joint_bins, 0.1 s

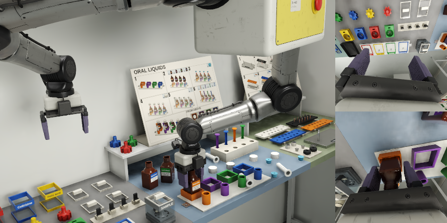R joints 7 22 -55 91 19 -78 64, 304 -110 913, 0 0 -100, -21 -98 0, 56. L joints 80 46 -110 105 74 -66 36, 472 231 1159, 0 0 -100, -47 -88 0, 94. Torso joints 676. Base. Camera -389 795 1486, 63 -73 -28, -77 -64 -5

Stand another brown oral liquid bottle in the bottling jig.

128 129 129 133 128 124 129 151 128 128 128 128 128 128 128 255 128 128 128 128
